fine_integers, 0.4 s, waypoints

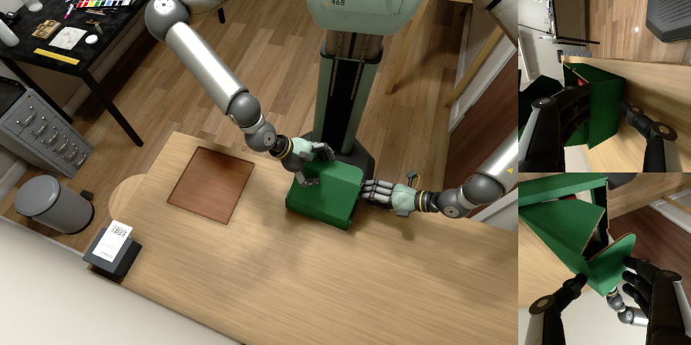R 487 -11 1014, -20 63 -75, -92 14 36, 52, tips 0 -36 145, 23 35 147, 0 34 147, -23 34 146. L 480 147 882, -11 -83 -55, 9 55 -83, 43, tips 0 31 145, 23 -29 146, 0 -29 146, -23 -29 146. Base. Camera 914 12 1774, -43 -22 -88, -29 95 -9
48726,-1057,101373,-16612,21754,9663,5178,0,-3559,14476,2303,3533,14686,0,3389,14654,-2303,3435,14618,48005,14726,88183,-1993,-27094,14558,4254,0,3127,14454,2303,-2908,14633,0,-2896,14643,-2303,-2899,14636,0,0,0

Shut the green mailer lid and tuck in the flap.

48057,-950,100408,-17189,21533,8221,5276,0,-3530,14478,2303,3337,14587,0,3383,14696,-2303,3443,14611,47733,14808,87272,-1865,-27230,14245,2796,0,3089,14442,2303,-1899,14457,0,-1963,14507,-2303,-2125,14561,3,3,-3
